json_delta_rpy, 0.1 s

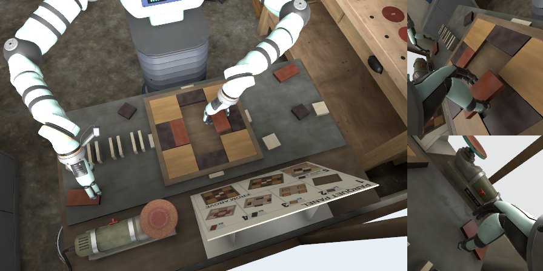R 636 -371 76, -3 -4 -100, 100 7 -4, 64, tips 13 1 104, 20 78 106, 5 77 105. L 528 56 68, 10 26 -96, -3 97 26, 45, tips 14 -8 105, 20 -66 105, 6 -66 105. Base. Camera 913 -139 861, -39 15 -91, 29 96 3

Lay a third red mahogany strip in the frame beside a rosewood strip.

{"right": {"position": {"x": 7.2, "y": -17.2, "z": -1.5}, "rotation": {"roll": 0.9, "pitch": -0.8, "yaw": -5.7}, "grip": 0.79}, "left": {"grip": 0.37}}
